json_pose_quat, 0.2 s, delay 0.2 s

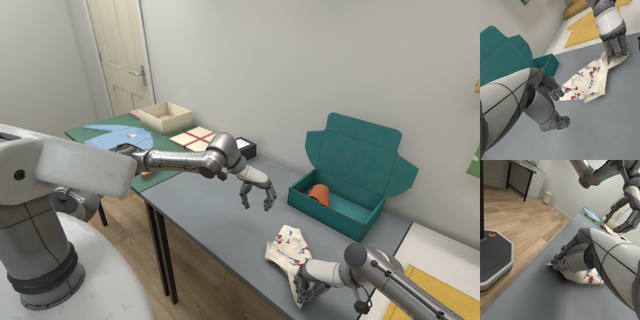R 506 -135 27, -12 16 -98, -15 97 18, 0, tips 18 48 135, 27 55 136, 7 55 137, -12 47 129. L 608 122 133, 0 -2 -100, -67 75 -2, 46, tips 14 -20 134, 24 -82 135, 7 -81 135, -12 -82 132. Base. Camera 52 -313 724, 63 58 -51, 68 -73 1
{"right": {"position": [0.506, -0.135, 0.027], "rotation": [0.052, 0.082, -0.992, -0.085], "gripper": 0.000, "thumb": [0.018, 0.048, 0.135], "index": [0.027, 0.055, 0.136], "middle": [0.007, 0.055, 0.137], "ring": [-0.012, 0.047, 0.129]}, "left": {"position": [0.608, 0.122, 0.133], "rotation": [0.004, 0.356, -0.934, 0.010], "gripper": 0.046, "thumb": [0.014, -0.020, 0.134], "index": [0.024, -0.082, 0.135], "middle": [0.007, -0.081, 0.135], "ring": [-0.012, -0.082, 0.132]}, "base": [0.000, 0.000, 0.000]}

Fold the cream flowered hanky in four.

{"right": {"position": [0.506, -0.136, 0.027], "thumb": [0.022, 0.083, 0.118], "index": [0.020, 0.035, 0.127], "middle": [0.006, 0.043, 0.130]}, "left": {"position": [0.592, 0.068, 0.082], "rotation": [0.000, 0.500, -0.866, 0.000], "gripper": 0.045, "index": [0.024, -0.081, 0.135], "ring": [-0.012, -0.082, 0.131]}}
